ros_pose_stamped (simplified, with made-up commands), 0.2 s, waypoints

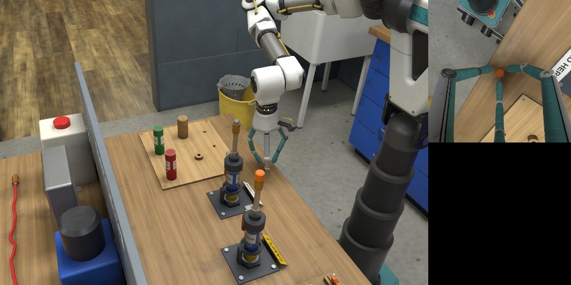R 304 -205 17, -12 0 -99, 99 3 -12, 34, tips 0 -23 200, 20 12 199, -20 11 199. Base. Camera 842 607 804, -32 -73 -60, -92 38 2
pose: {position: {x: 0.3038, y: -0.2054, z: 0.0168}, orientation: {x: -0.694, y: -0.717, z: 0.040, w: 0.044}}
gripper: {position: 0.0340}
thumb: {thumb_x: 0.0000, thumb_y: -0.0235, thumb_z: 0.1995}
index: {index_x: 0.0204, index_y: 0.0118, index_z: 0.1995}
middle: {middle_x: -0.0202, middle_y: 0.0115, middle_z: 0.1992}
base: {forward: 0.0000, left: 0.0000, turn_left: 0.000}

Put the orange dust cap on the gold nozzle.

pose: {position: {x: 0.3034, y: -0.2045, z: 0.0071}, orientation: {x: -0.694, y: -0.717, z: 0.039, w: 0.044}}
gripper: {position: 0.0337}
index: {index_x: 0.0204, index_y: 0.0119, index_z: 0.1994}
middle: {middle_x: -0.0203, middle_y: 0.0115, middle_z: 0.1991}
base: {forward: 0.0000, left: -0.0004, turn_left: 0.000}
